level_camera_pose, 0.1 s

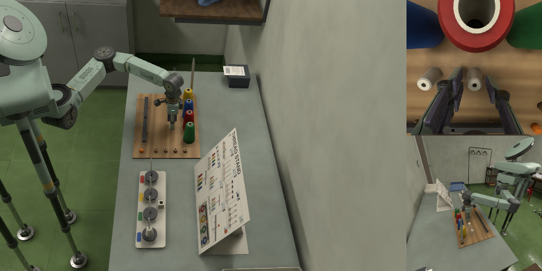R -41 1337 1269, 0 100 0, 6 0 -100, 38. Base. Camera 2187, 6 74 66, 100 -8 0
R490834567500600500506500400038 B500500500

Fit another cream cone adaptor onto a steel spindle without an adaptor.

R490835567500600500506500400038
